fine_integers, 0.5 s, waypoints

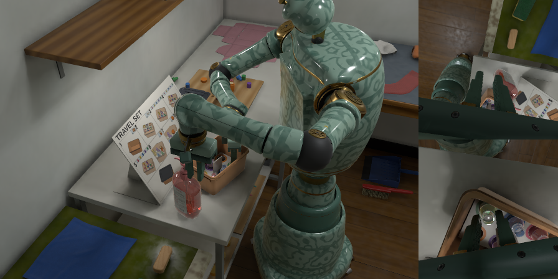R 324 -9 847, 0 1 -100, 16 99 1, 25. L 496 342 1116, -1 0 -100, 86 -52 -1, 18. Base. Camera 559 1159 1898, -10 -77 -63, -99 14 -2
32410,-934,84679,-2474,-31293,-83,2485,49648,34181,111585,-27285,-15379,146,1826,0,0,0

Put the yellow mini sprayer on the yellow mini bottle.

32275,-1925,91679,-2494,-31210,-58,2485,49684,34196,111544,-27276,-15363,131,1826,25,-31,13
